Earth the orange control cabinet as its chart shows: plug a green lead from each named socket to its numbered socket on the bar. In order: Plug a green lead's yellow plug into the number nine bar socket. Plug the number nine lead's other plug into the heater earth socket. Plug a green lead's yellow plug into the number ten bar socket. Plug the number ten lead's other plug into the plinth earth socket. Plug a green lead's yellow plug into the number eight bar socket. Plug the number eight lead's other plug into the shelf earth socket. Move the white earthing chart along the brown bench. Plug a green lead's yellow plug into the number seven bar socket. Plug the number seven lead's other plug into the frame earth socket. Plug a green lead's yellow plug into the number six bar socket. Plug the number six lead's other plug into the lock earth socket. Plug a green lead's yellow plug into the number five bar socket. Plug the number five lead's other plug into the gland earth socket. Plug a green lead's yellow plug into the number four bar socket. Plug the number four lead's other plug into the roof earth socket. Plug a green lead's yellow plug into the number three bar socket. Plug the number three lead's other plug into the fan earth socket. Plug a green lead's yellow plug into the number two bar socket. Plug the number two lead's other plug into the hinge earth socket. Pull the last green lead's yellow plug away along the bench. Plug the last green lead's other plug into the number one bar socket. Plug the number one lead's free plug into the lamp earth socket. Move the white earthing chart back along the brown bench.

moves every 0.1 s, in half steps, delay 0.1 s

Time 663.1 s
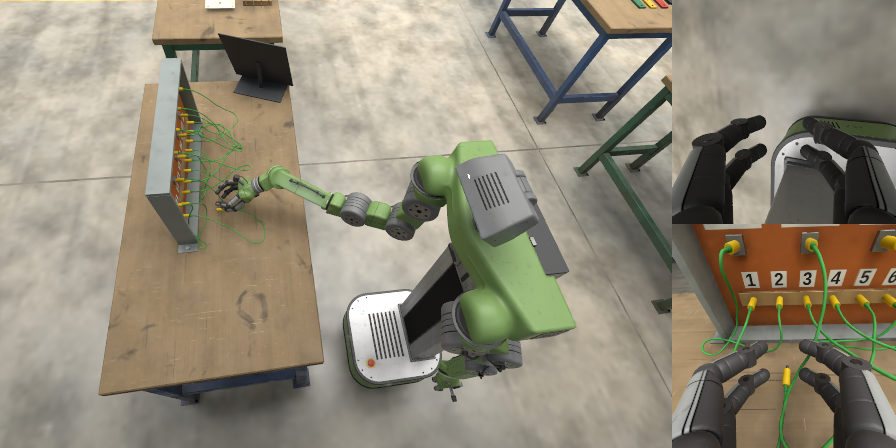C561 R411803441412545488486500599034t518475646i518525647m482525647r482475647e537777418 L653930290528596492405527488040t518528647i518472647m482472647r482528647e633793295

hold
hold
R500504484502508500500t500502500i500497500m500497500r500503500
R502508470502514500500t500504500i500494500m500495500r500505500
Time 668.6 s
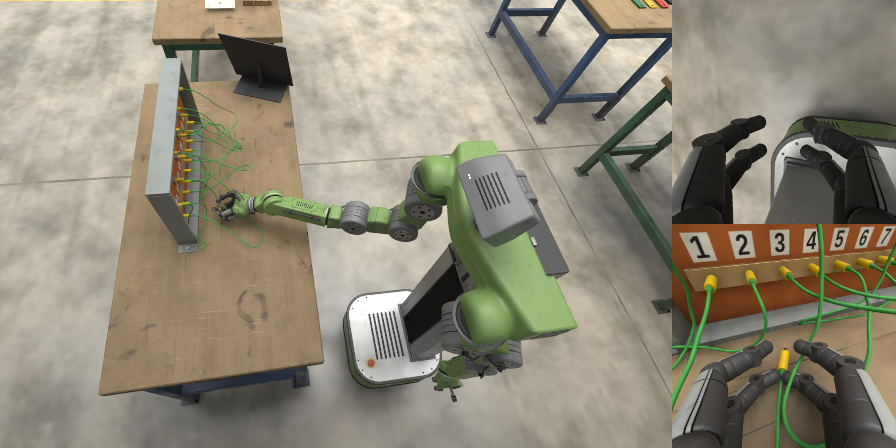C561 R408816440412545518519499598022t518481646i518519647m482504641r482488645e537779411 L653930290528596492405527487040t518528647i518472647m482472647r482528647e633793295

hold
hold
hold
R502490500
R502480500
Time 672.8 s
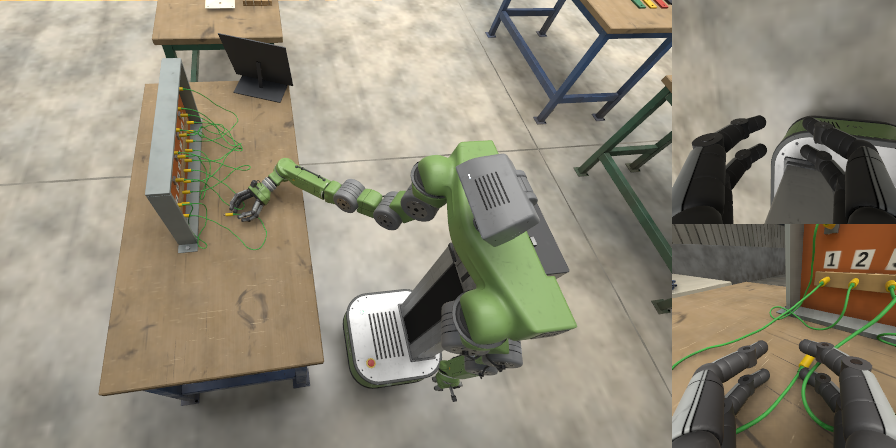C561 R426813434430531436433500574034t518475647i518525647m482526647r482475646e532776433 L653930290528596492405527487040t518528647i518472647m482472647r482528647e633793295

R478478548
R485488569
R508490580e479460558
R539492575e511488544
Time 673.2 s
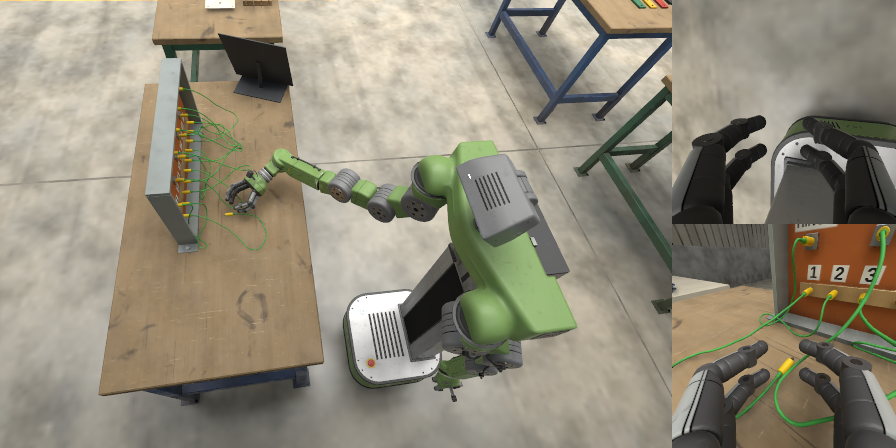C561 R423809445430530435432501574034t518475647i518525647m482525647r482475646e525766443 L653929290528596492405527487040t518528647i518472647m482472647r482528647e633793295

R567490557e544524518
R578482524e562548490
R571470483
R551468462
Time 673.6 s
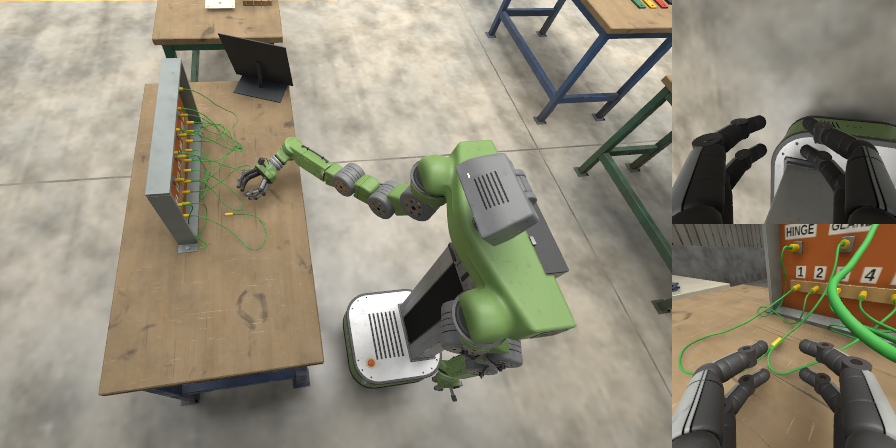C561 R436807455430531436433500574034t518475647i518525647m482525647r482475646e537774442 L653929290528596492405527487040t518528647i518472647m482472647r482528647e632793295

R526482471
R505494489
R498498498
hold
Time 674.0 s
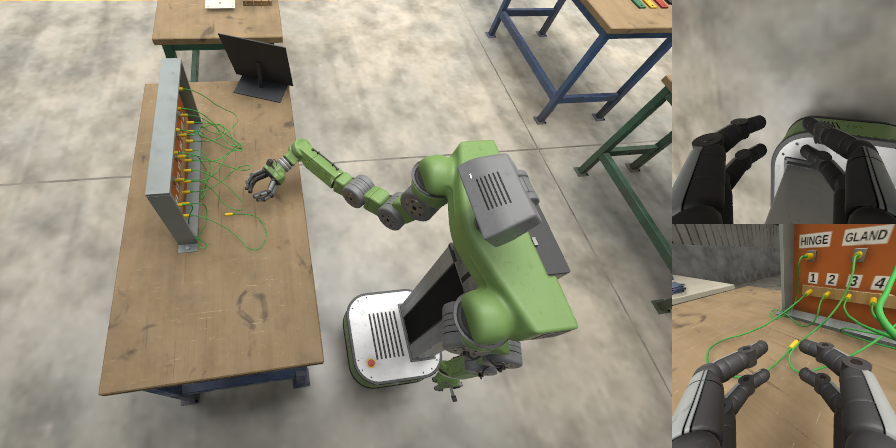C561 R441803451430531436433500574034t518475647i518525647m482525647r482475646e540777439 L653930290528596492405527487040t518528647i518472647m482472647r482528647e632793295

R509494493502502496500t500505500i500495500m500495500r500505500
R527484479512510487500
R540476455521518474500t500505500i500495500m500495500
R546470425527526465500t500505500i500495500m500495500r500505500
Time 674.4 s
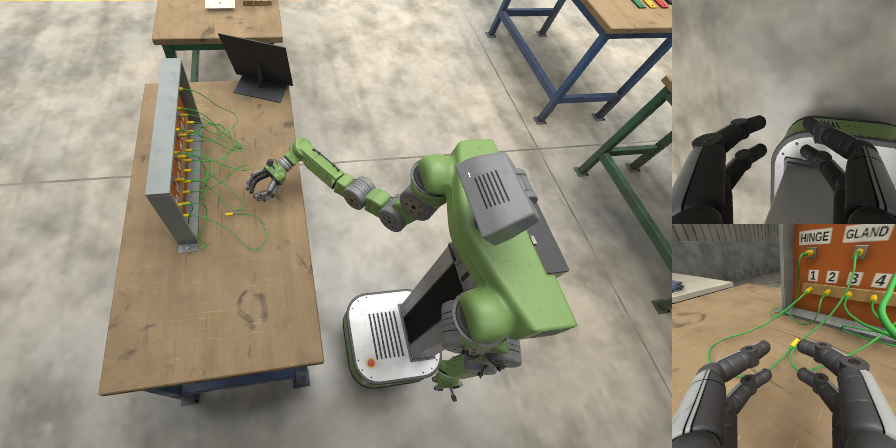C561 R444802449429539441436501577025t518480647i518521647m482522647r482479646e547780431 L653929290528596492405527487040t518528647i518472647m482472647r482528647e632793295

R533472399527530459500t500505500i500495500m500495500
R509482380523532461500t500505500i500495500m500495500r500505500
R485496379516536466500t500505500i500495500m500495500r500505500
R471512394511542475500t500505500i500495500m500495500r500505500
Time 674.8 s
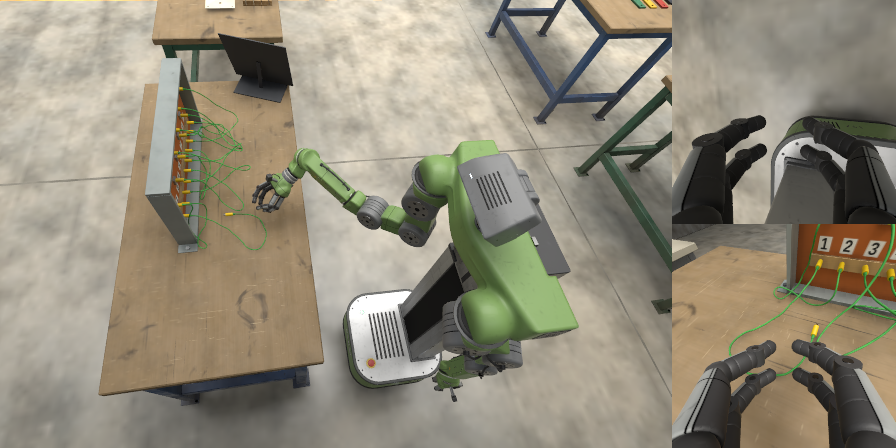C561 R449798427433567467456501590014t518486647i518515647m482516647r482484646e555781412 L653930290528596492405527487040t518528647i518472647m482472647r482528647e632793295

R470516418506542487500t500505500i500494500m500495500r500505500
R482514449503536494500t500505500i500494500m500495500r500505500
R493510475500526498500t500505500i500494500m500495500r500505500
R497506490t500505500i500494500m500494500r500505500
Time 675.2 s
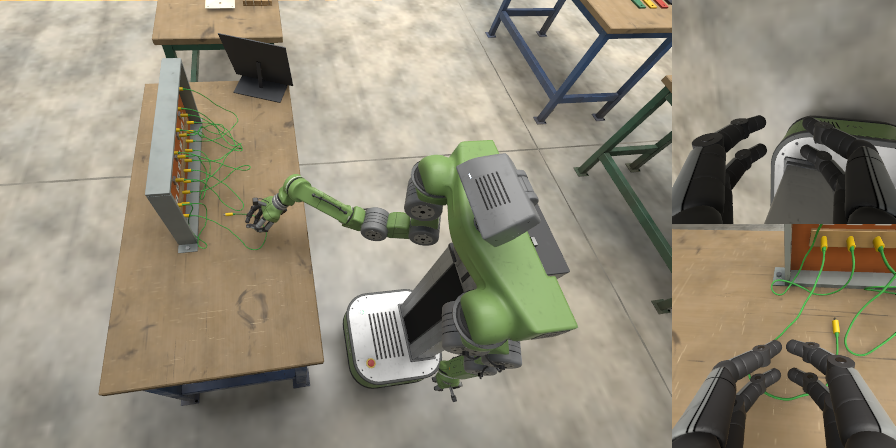C561 R444802413434574489483500599001t518492647i518509647m482510647r482490647e556782405 L653930290528596492405527488040t518528647i518472647m482472647r482528647e632793295

R500502498t500503500m500495500r500505500
Rt500503498i500494497m500495498r500504498
Rt500505497i500492496m500494497r500506497
Rt500506498m500494497
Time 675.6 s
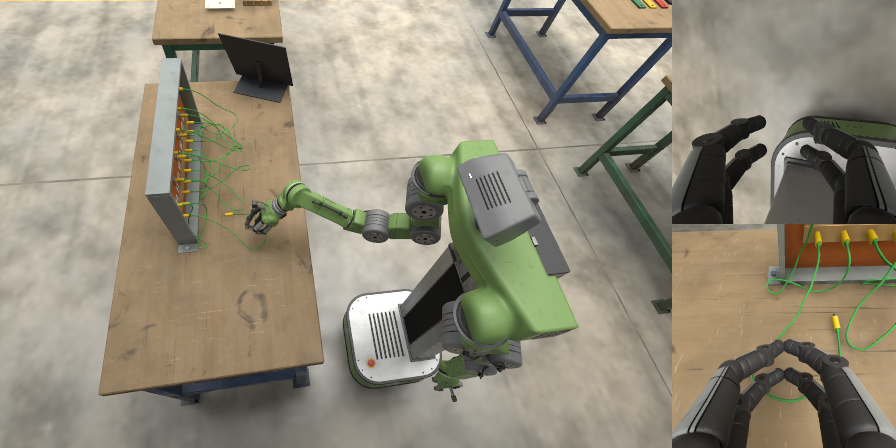C561 R444802413434574490486500599000t518494647i518506647m482506646r482493646e556782405 L653930290528596492405527487040t518528647i518472647m482472647r482528647e632793295

hold
R500502500r500505498
Rt500505498i500492497
Rt500504498i500493497
Rm500495498
hold
R500500500i500493497
R500510500t500503498
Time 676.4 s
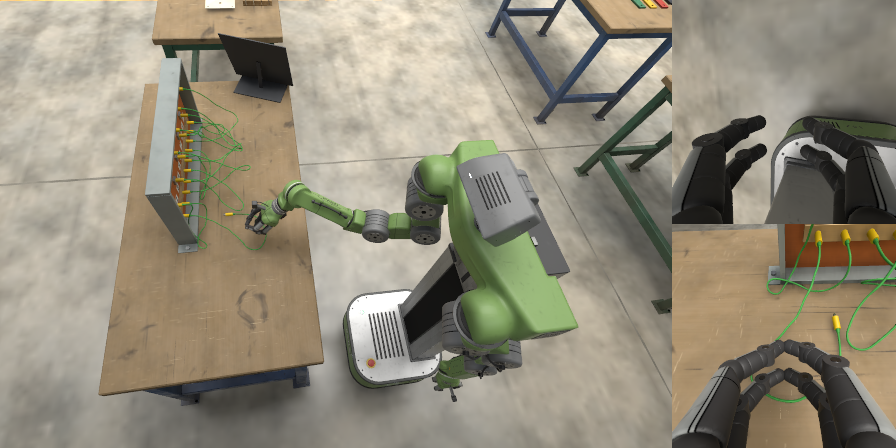C561 R443802413434574490486500599000t518495647i518507647m482506646r482493646e556782405 L653930290528596492405527487040t518528647i518472647m482472647r482528647e632793295

R500524500i500494497
R500534500
R500536500m500496498r500504498
R502536498
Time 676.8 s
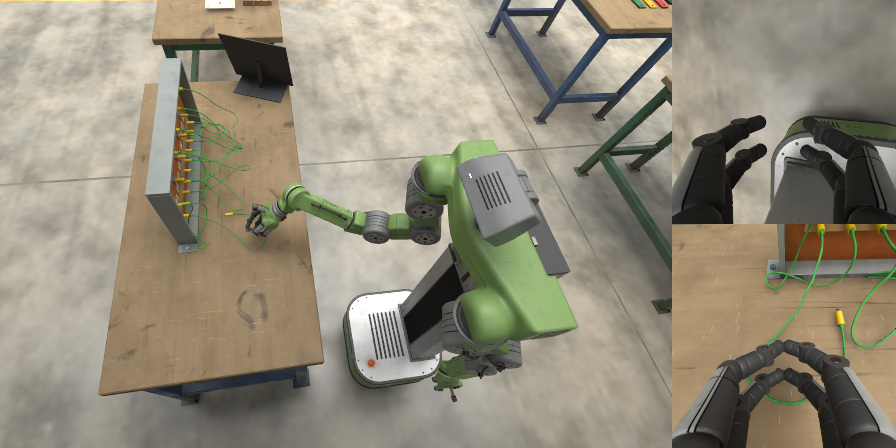C561 R443810413434574490485500599000t518494647i518506647m482506646r482493646e557784404 L653930290528596492405527487040t518528647i518472647m482472647r482528647e632793295

R502532500t500503498
R500528500
R500520500i500495498
R500514500
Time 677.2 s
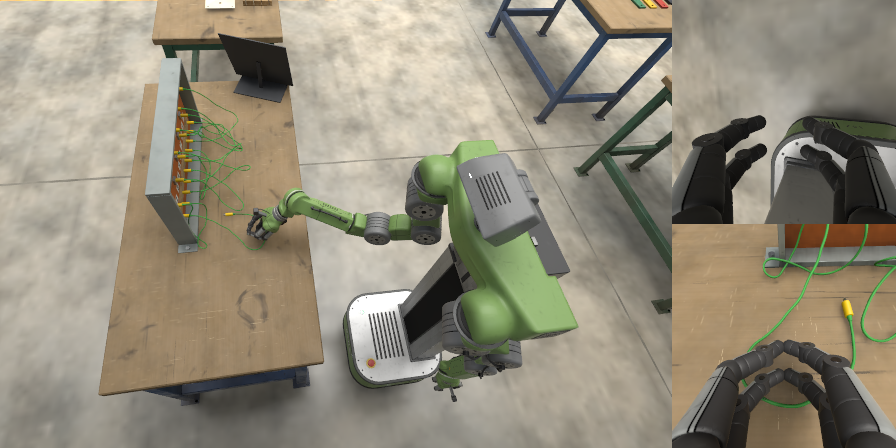C561 R443815413434574490486500599000t518494646i518506647m482506646r482493646e558786404 L653930290528596492405527487040t518528647i518472647m482472647r482528647e632793295

R500510500
R500504500
Rt500503499
hold
Ri500496498
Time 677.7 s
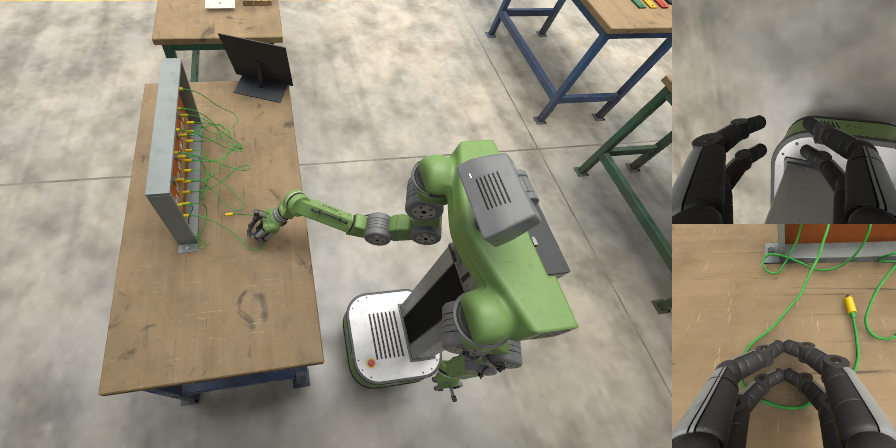C561 R443816413434574490486500599000t518494646i518506647m482506646r482493646e558786404 L653930290528596492405527488040t518528647i518472647m482472647r482528647e632793295

Rt500503498
B495505500
B484515500
Rt500502499m500496498 B473525500
B464533500
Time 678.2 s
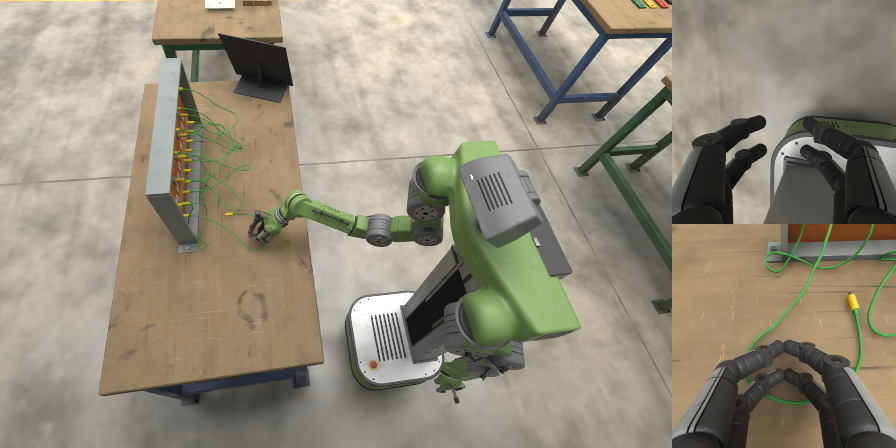C561 R448816409434574490486501599000t518493646i518506646m482506646r482493646e565786399 L659929285529595492405528487040t518528647i518472647m482472647r482528647e639793290

Rr500503499 B460538500
Rt500513494i500482490m500482491r500517491 B460538500
Rt500524486i500467477m500468478r500531479 B465533500
Rt500530479i500459467m500460468r500539469 B473525499
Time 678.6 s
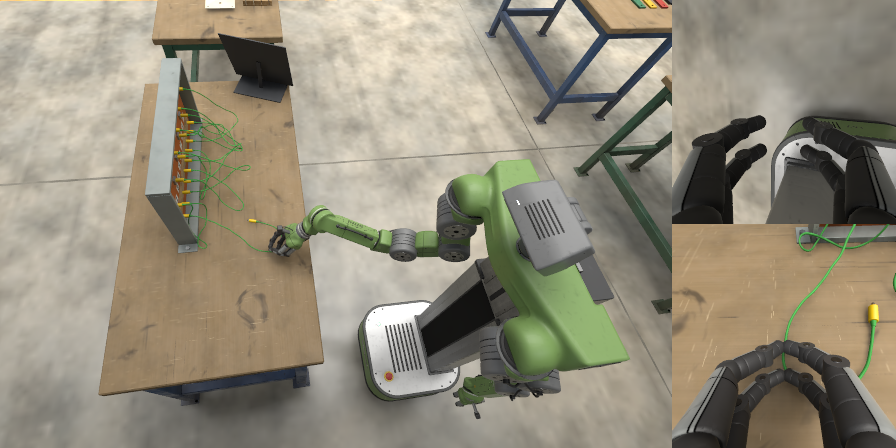C561 R469815394433574490486500599000t518495645i518505646m482505645r482495645e583786386 L678930271528596492405527488040t518528647i518472647m482472647r482528647e657793277

Rt500529480i500459468m500461469r500539470 B484514499
hold
Rt500529481m500461470
Rt500526482i500461471m500463472r500536473
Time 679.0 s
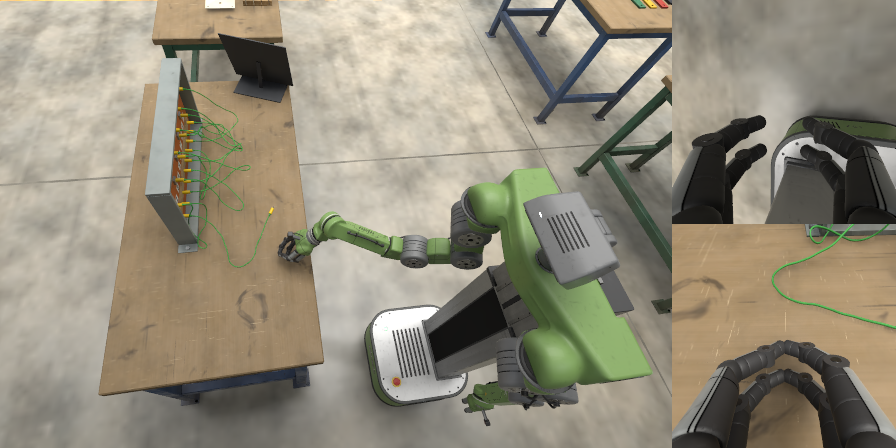C561 R473816392434574490486500599000t518496645i518505645m482504645r482495645e588786383 L682930268528596492405527488040t518528647i518472647m482472647r482528647e662793274

Rt500520487i500469479m500471480r500528481
Rt500514492i500477487m500480488r500520488
Rt500507496i500487494m500489494r500510495
Rt500500499i500498499m500500499r500500499
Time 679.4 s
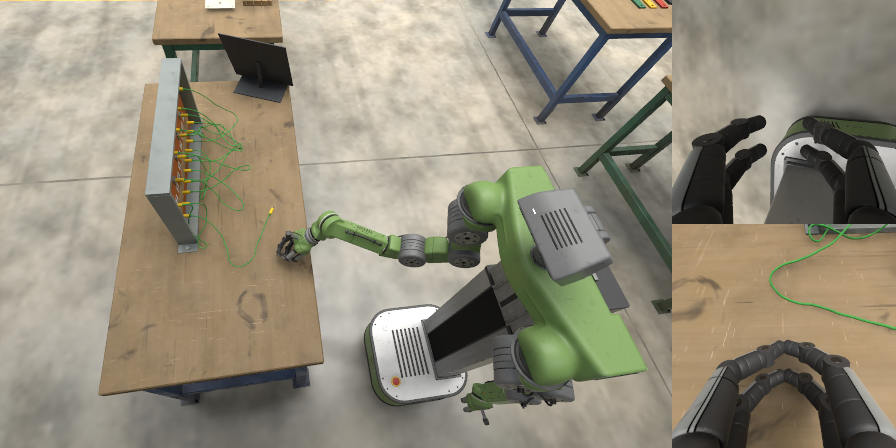C561 R473816392434574490486500599000t518495645i518505646m482505645r482494645e588786383 L682930268528596492405527488040t518528647i518472647m482472647r482528647e661793274

Rt500500499r500500499
Rt500500499i500498499r500500499
Rt500501499i500498499
Rr500501500
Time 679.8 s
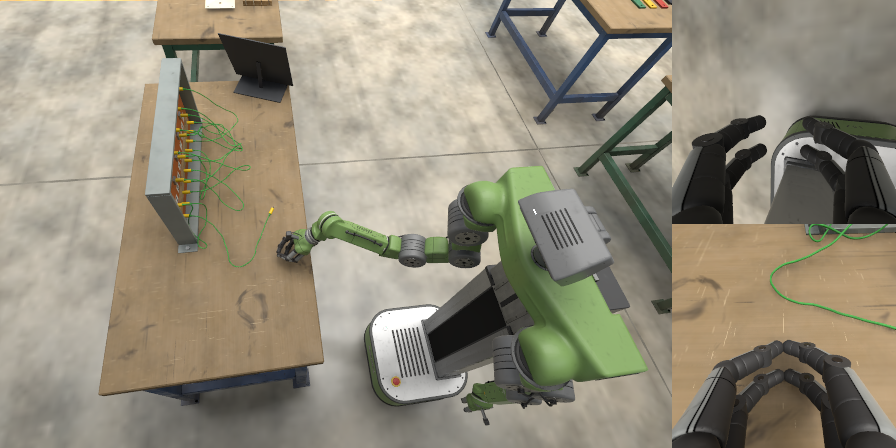C561 R473816392434574490486500599000t518492645i518506646m482506645r482492645e588786383 L682930268528596492405527488040t518528647i518472647m482472647r482528647e661793274

R502490500t500497500i500503500m500504501r500497501
R500478500t500487501i500514501m500514502r500487502
R500458500t500480501i500522502m500520502r500481502
R500442500t500483501i500519501m500517501r500484501
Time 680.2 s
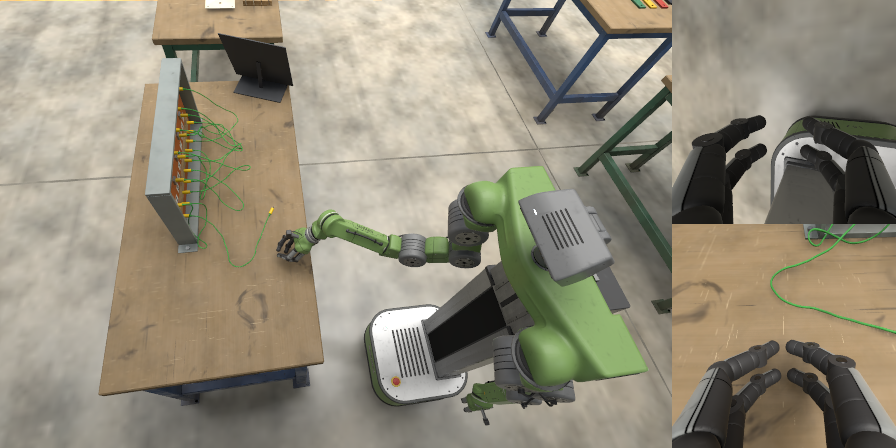C561 R473811392434574490486500599021t518480646i518518647m482518647r482482647e587785383 L682930268528596492405527488040t518528647i518472647m482472647r482528647e661793274

R500432500t500492500i500510500m500509500r500491500
R500432500r500497500
R500454500t500501500
Ri500499500r500501500
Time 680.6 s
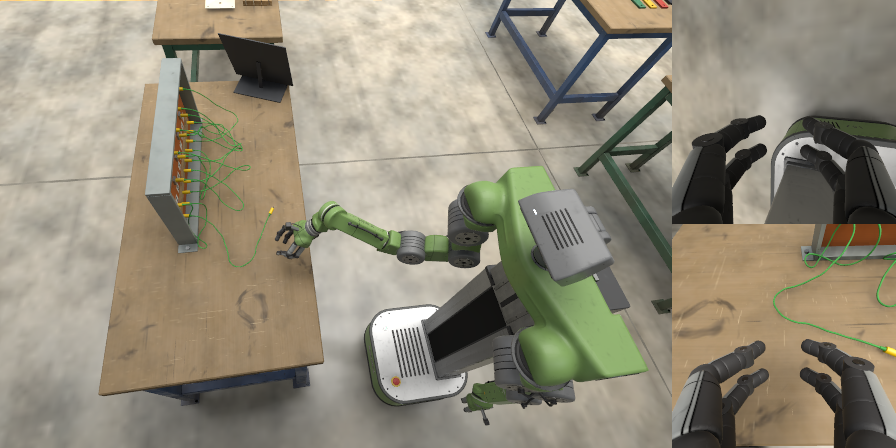C561 R473799392433574490486500599039t518472646i518527647m482527647r482473647e584780384 L682930268528596492405527488040t518528647i518472647m482472647r482528647e661793274

Rt500501500m500499500
Rt500501500
Ri500499500
B507500500
B520499501
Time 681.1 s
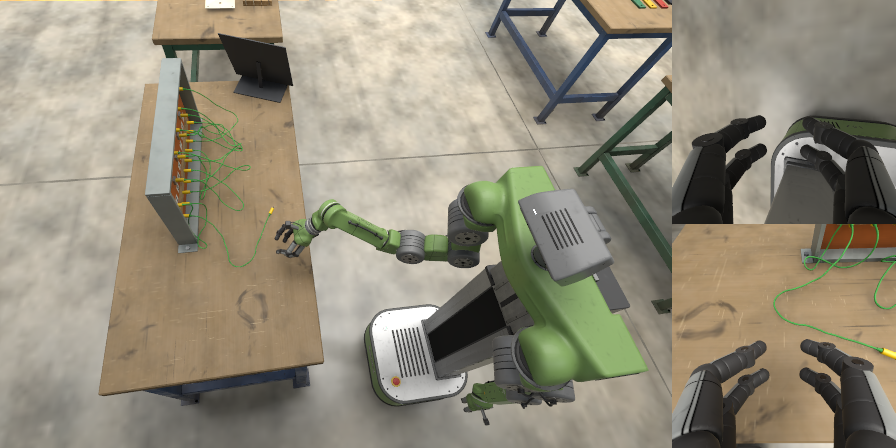C561 R473799392434574490486500599037t518474646i518526647m482526647r482474647e583780384 L682930268528596492405527488040t518528647i518472647m482472647r482528647e661793274

Rt500501501i500499500m500499500r500501500 B534499501
B545498502
Rt500501500 B552498502
B554498502
